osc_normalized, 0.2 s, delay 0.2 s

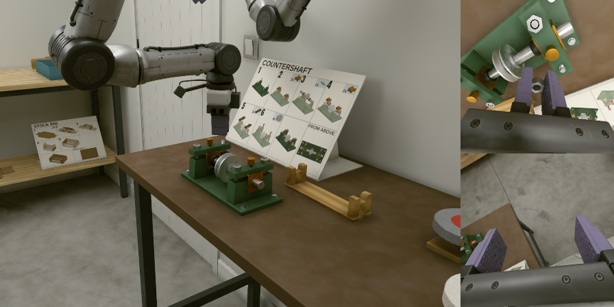R 593 -162 454, 25 72 -64, 94 -34 -1, 94. L 166 34 141, 0 0 -100, 73 -69 0, 16. Base. Camera -651 594 437, 76 -55 -34, -58 -81 2

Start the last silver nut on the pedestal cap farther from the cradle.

[0.000, 0.000, 0.000, 0.000, 0.000, 0.000, -1.00, 0.033, -0.022, -0.058, 0.002, -0.001, -0.045, 1.00, 0.000, 0.000, 0.000]
